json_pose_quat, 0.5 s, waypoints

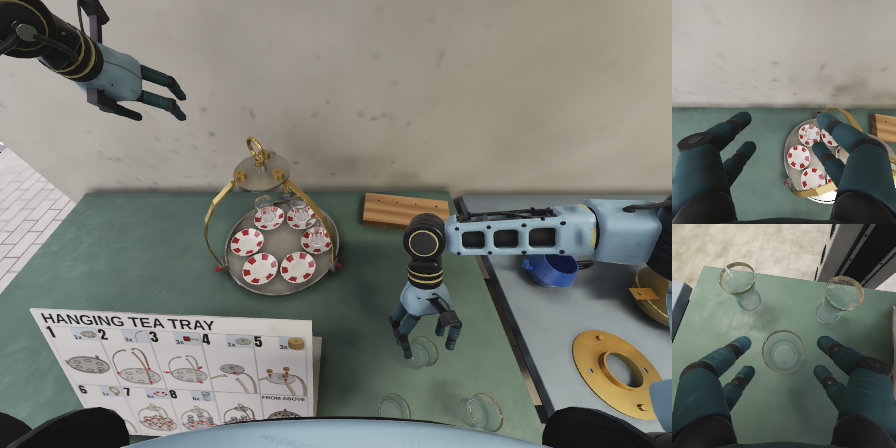R 248 -174 106, -57 -10 -82, -18 98 0, 68, tips 19 -42 131, 19 42 131, -19 42 131, -19 -42 131. L 581 329 408, 65 0 -76, 0 -100 0, 68, tips 18 42 131, 19 -42 131, -19 -40 131, -19 41 132. Base. Head 0 52. Camera 128 1 636, 61 0 -79, 0 -100 0
{"right": {"position": [0.248, -0.174, 0.106], "rotation": [0.300, 0.085, -0.950, 0.026], "gripper": 0.068, "thumb": [0.019, -0.042, 0.131], "index": [0.019, 0.042, 0.131], "middle": [-0.019, 0.042, 0.131], "ring": [-0.019, -0.042, 0.131]}, "left": {"position": [0.581, 0.329, 0.408], "rotation": [0.000, 0.939, 0.003, 0.344], "gripper": 0.068, "thumb": [0.018, 0.042, 0.131], "index": [0.019, -0.042, 0.131], "middle": [-0.019, -0.040, 0.131], "ring": [-0.019, 0.041, 0.132]}, "base": [0.000, 0.000, 0.000], "head": [-0.001, 0.909]}

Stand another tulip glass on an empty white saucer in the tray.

{"right": {"position": [0.246, -0.174, 0.103]}, "left": {"middle": [-0.019, -0.041, 0.131], "ring": [-0.019, 0.040, 0.132]}}
